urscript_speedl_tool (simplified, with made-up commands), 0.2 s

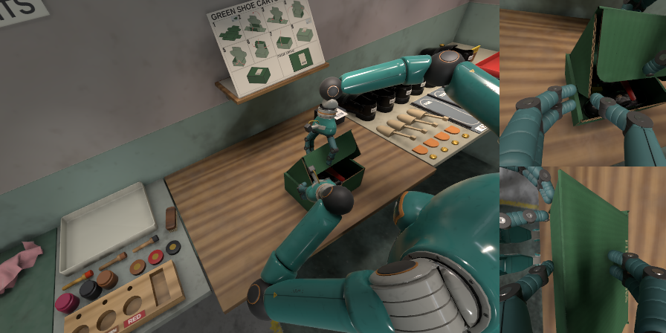R 165 623 656, -16 95 -27, -53 15 83, 74, tips 0 -48 145, 12 42 147, -12 44 146. L 117 653 545, -12 64 76, 95 -15 28, 18, tips 0 19 145, 12 -17 147, -12 -17 146. Base. Camera 824, -10 70 71, 99 14 0

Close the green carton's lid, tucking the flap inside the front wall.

right: speedl(in_tool([-0.008, -0.010, 0.014, -0.14, 0.00, 0.00]), a=5)
right: rq_move(114)
right: set_thumb([0.000, 0.000, 0.000])
right: set_index([0.000, 0.000, 0.000])
right: set_middle([0.000, 0.000, 0.000])
left: speedl(in_tool([-0.007, -0.040, -0.028, -0.05, -0.16, 0.00]), a=5)
left: rq_move(218)
left: set_thumb([0.000, 0.000, 0.000])
left: set_index([0.000, 0.000, 0.000])
left: set_middle([0.000, 0.000, 0.000])
set_base([0.000, 0.000, 0.00])
